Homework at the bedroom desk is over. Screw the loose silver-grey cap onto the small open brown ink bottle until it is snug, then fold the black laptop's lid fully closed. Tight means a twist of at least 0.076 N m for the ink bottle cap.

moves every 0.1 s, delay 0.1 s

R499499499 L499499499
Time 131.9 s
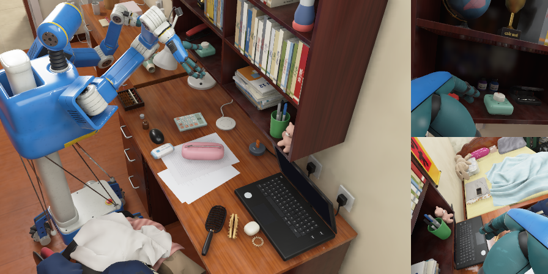C542 R499704579578556528506538408096t515488623i521606624m504606625e439726644 L452742700561555442423522440096t515512623i521394624m504394625e367793735

hold
R498499497501501500500
R496499494503503500500
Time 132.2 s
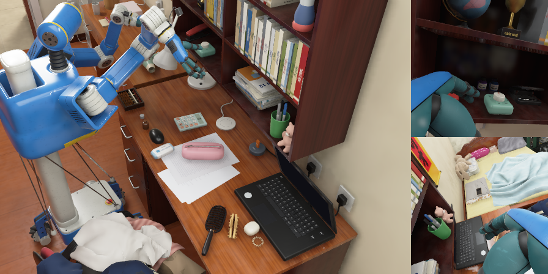C542 R499704579578556528506538408096t515488623i521606624m504606625e439726643 L452742700561555442423522440096t515512623i521394624m504394625e367793735

R494499491504505500500e506501495
R492499488506506499500e510502492
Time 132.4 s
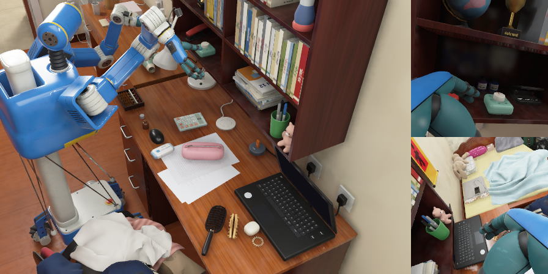C542 R498704578578556528503541409096t515488623i521606624m504606625e439725643 L452742700561555442423522440096t515512623i521394624m504394625e367793735

R490499485507508499500e511502491
R490497484507508499500e512501489
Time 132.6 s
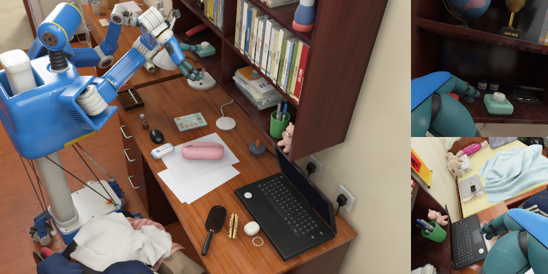C542 R496704575580554526499545411096t515488623i521606624m504606625e441726641 L452742700561555442423522440096t515512623i521394624m504394625e367793735

R490491484506507497500e514501486
R493482486502503494500e515500484
